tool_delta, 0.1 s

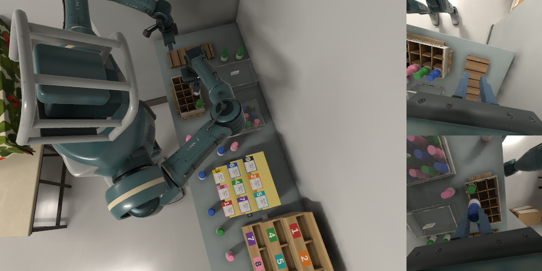R -31 1000 511, 0 100 0, -96 0 -27, 20. L -155 1022 723, 0 100 0, -27 0 96, 25. Base. Camera 1973, 0 96 28, 100 0 0

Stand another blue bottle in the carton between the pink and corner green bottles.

R500499531500500500480 L500500500 B500500500
